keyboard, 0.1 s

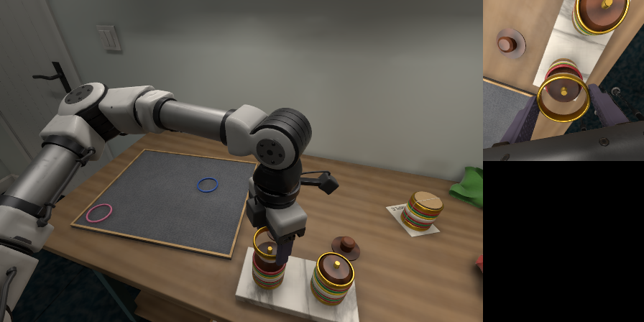R 48 389 267, 0 100 0, 38 0 -93, 68. Base. Camera 538, -1 60 80, 100 2 0

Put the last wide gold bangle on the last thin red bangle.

> a1 f12 x9
